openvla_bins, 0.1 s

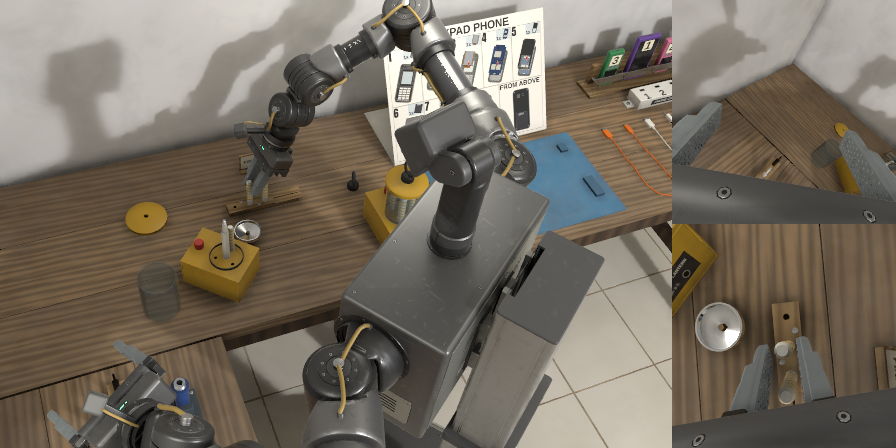R -182 -85 1787, -44 71 54, -47 -70 54, 24. L -325 212 1086, -69 -26 67, 61 -70 36, 110. Base. Camera 1405, 7 -64 -77

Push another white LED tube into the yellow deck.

128 128 128 128 128 128 16 128 128 128 128 128 128 255 128 128 128
